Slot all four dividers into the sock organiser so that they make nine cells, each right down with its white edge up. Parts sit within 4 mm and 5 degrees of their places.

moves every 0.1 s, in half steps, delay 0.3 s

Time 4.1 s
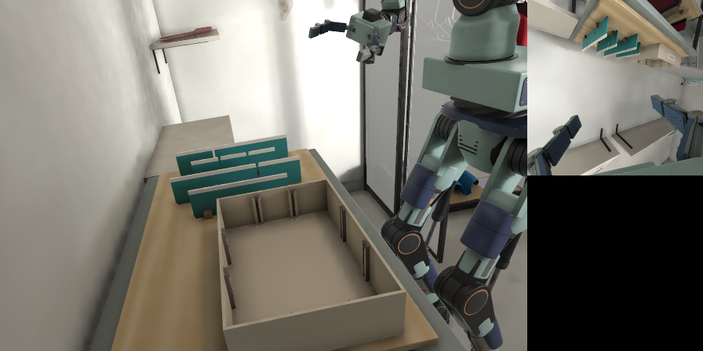C527 R534534477427507433565537433138e590442512

hold
B501502500
B502508500
B503515500
B505522500
B507527500
B508530500
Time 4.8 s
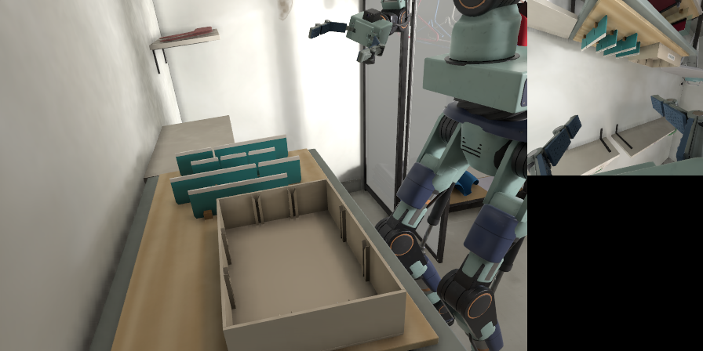C527 R534534474427507432565537434138e590442509

B508533501
B508532501
B508531500
B507527500
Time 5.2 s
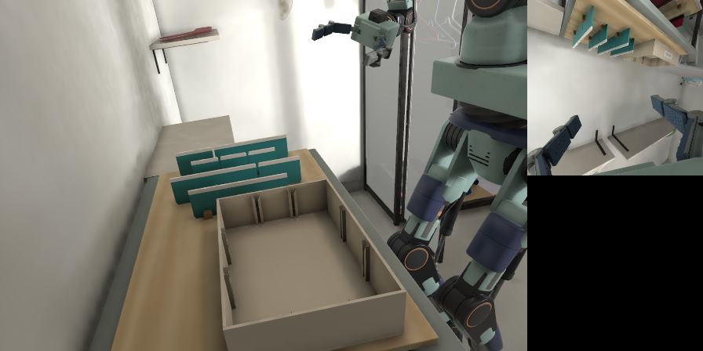C527 R534534461427507432565537434138e591442495

B505521500
B503514500
B502507500
hold
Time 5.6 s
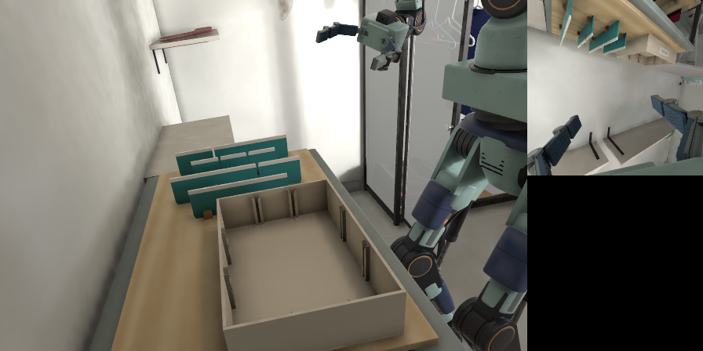C527 R535534448427507432565537434138e591442483

hold
hold
hold
R500500500500500500460
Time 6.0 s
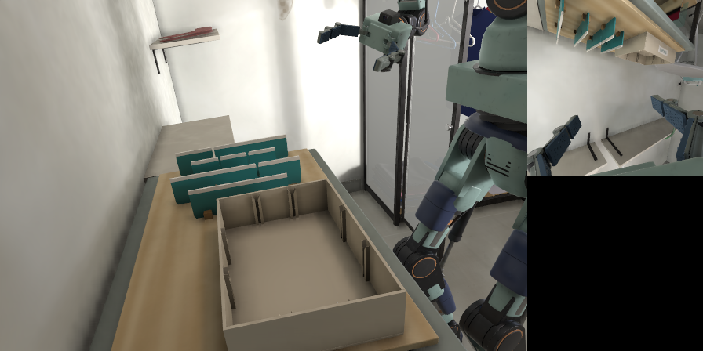C527 R535534446427507432565537434138e591442481

R496500499504498501460
R492500498508494500460
R484500498514490502460
R476500498521486506460
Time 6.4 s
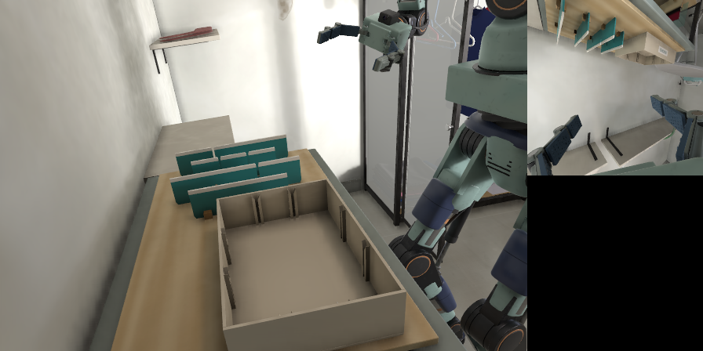C527 R535534446427508432565538434129e591442481

R470502496527482507460
R469502494529480509460
R467500493529480509471
R468502496530480510500
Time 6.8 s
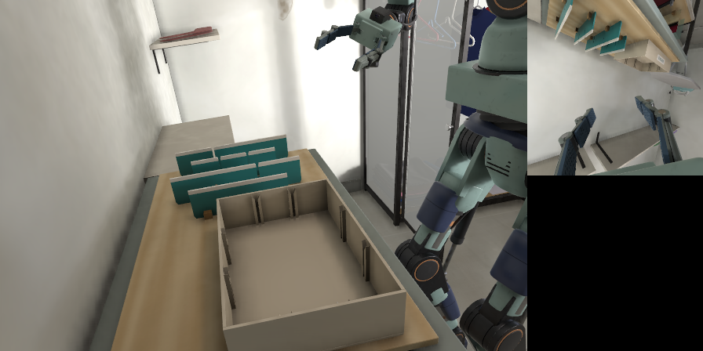C527 R530534446434516427570549448073e590439475

R468504496530480510500
R466502495530480510500
R466504495530480510500
R466504495530480510500
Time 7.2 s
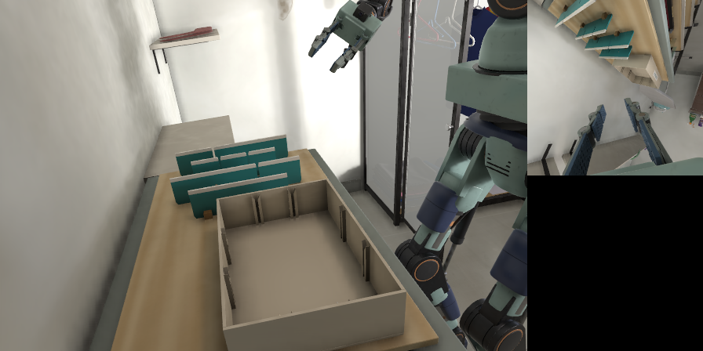C527 R523535445445529422572563473044e588436469

R466506497529480509500
R466506495529480509500
R466508495530480510500
R466508495530480510500
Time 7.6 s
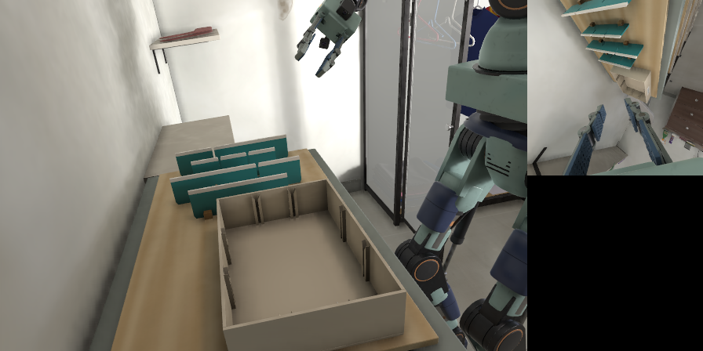C527 R515535444455543422570572500044e586434464

R466510497530480510500
R466512497530480510500
R466512497530478510500
R468512498530478510500
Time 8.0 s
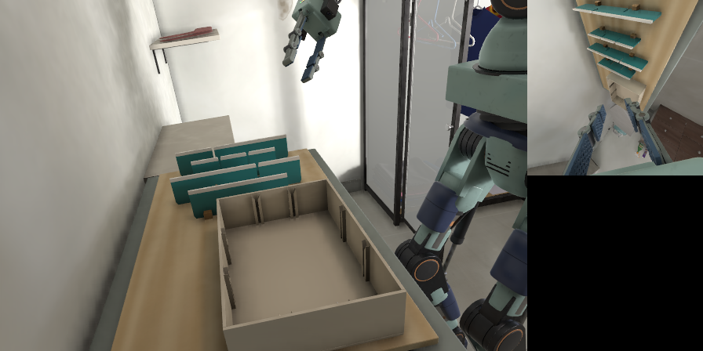C527 R507537443463557427562574527044e584434460

R468514498530480510500
R466516495530480510500
R464516495530480510500
R464518497530480510500
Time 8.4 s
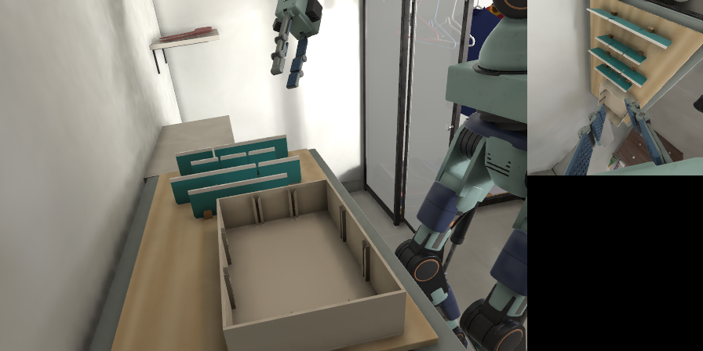C527 R500540442470571436550569553044e581434456

R466518497530480510500
R466520497530480510500
R466522497530480512500
R466522497530478512500
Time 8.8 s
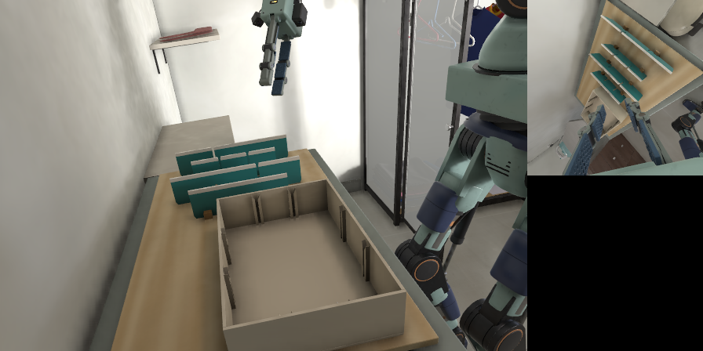C527 R492544441474582449535557574044e577434452

R466522497530480510500
R466522497530480510500
R466524497530480510500
R466526497530480510500
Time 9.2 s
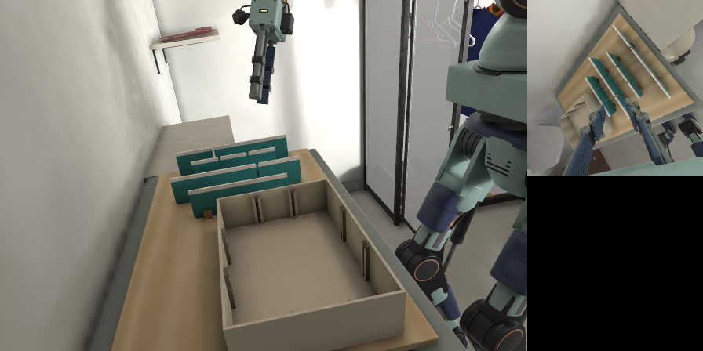C527 R485549441474590464518541590044e573436448

R460530496530480510500
R457530497530480510500
R460534496529482509500
R464536497524484510500
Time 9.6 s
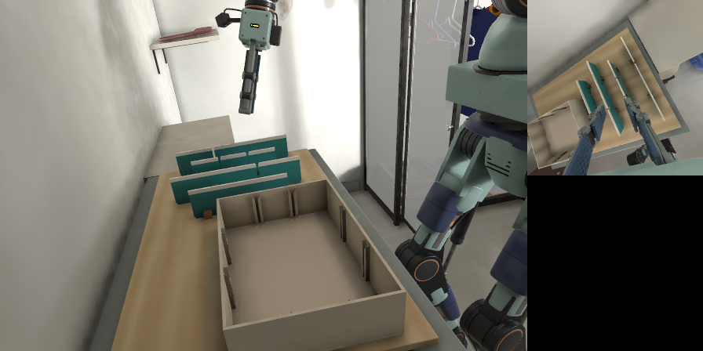C527 R476555440472594481501520598044e567438443

R474534497516488508500
R484528500509494504500
R492518500506498502500
R498512499
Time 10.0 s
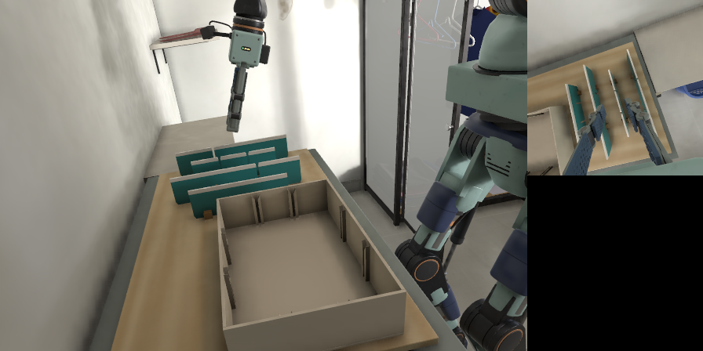C527 R469562439468594494488502599044e561442437

hold
R502502501
hold
hold
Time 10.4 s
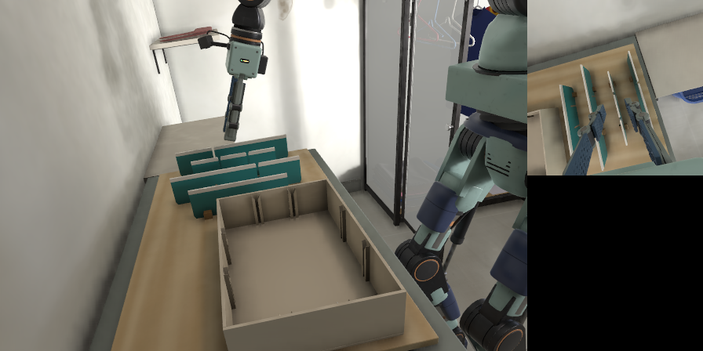C527 R468565439467594496487499599044e559443436

hold
R498510499
R498524499
R496542499
R496554501498498501500
R496560501
